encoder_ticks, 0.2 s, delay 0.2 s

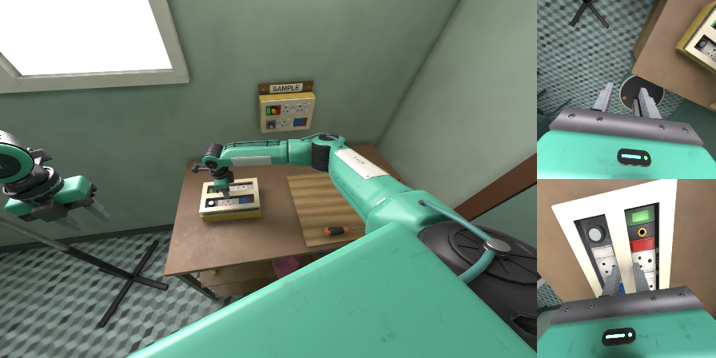R joints 70 20 -88 81 72 -84 -11, 624 -58 93, -1 -3 -100, 96 -30 0, 25. L joints 88 59 -81 119 93 -97 60, 497 279 316, 0 1 -100, -1 -100 -1, 48. Torso joints 705. Base. Head -24 49. Camera 128 -30 713, 60 -27 -75, -41 -91 0
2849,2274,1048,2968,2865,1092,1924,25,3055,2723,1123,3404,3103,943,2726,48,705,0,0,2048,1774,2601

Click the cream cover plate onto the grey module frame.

2836,2270,1044,2955,2855,1106,1915,0,3055,2723,1123,3404,3103,943,2725,48,705,0,0,2048,1775,2602
